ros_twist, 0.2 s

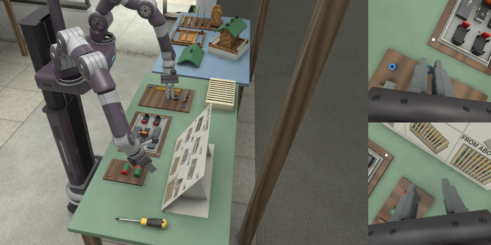R 465 -419 116, 30 30 -91, 70 -72 0, 44. L 444 100 93, 16 -53 -83, -96 -28 0, 14. Base. Camera 702 -1195 1074, -10 74 -66, 98 17 5

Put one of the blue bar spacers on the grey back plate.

right_twist: {linear: {x: 0.000, y: -0.002, z: -0.001}, angular: {x: 0.00, y: 0.00, z: 0.00}}
right_gripper: {position: 0.045}
left_twist: {linear: {x: -0.031, y: -0.237, z: 0.035}, angular: {x: -0.01, y: -0.02, z: -0.37}}
left_gripper: {position: 0.010}
cmd_vel: {linear: {x: 0.000, y: 0.000}, angular: {z: 0.00}}
